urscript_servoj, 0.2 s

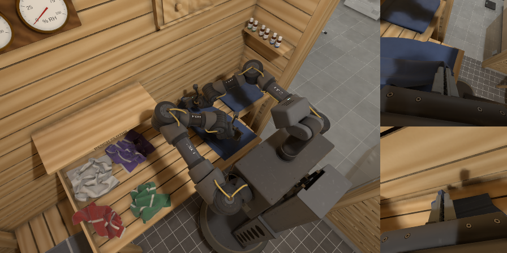R joints 94 7 -117 85 -46 -43 -17, 707 -38 121, 79 8 -61, 4 -100 -9, 5. L joints 104 4 -103 135 -43 -28 -49, 323 -96 191, 10 -65 -76, -99 -15 0, 4. Torso joints 719. Base. Camera 3 487 1189, 41 -34 -85, -61 -80 2
servoj([1.6429, 0.1159, -2.0339, 1.4824, -0.7972, -0.7509, -0.3036]) # right
rq_move(244) # right
servoj([1.8087, 0.0749, -1.7939, 2.3567, -0.7457, -0.4832, -0.8582]) # left
rq_move(247) # left
set_torso([0.719])
set_base([0.000, 0.000, 0.0000])

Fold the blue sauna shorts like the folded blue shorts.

servoj([1.6130, 0.1779, -2.0126, 1.5118, -0.7325, -0.7706, -0.2616]) # right
rq_move(255) # right
servoj([1.7847, 0.0049, -1.8043, 2.2830, -0.7559, -0.4600, -0.8711]) # left
rq_move(255) # left
set_base([0.000, 0.000, -0.0001])
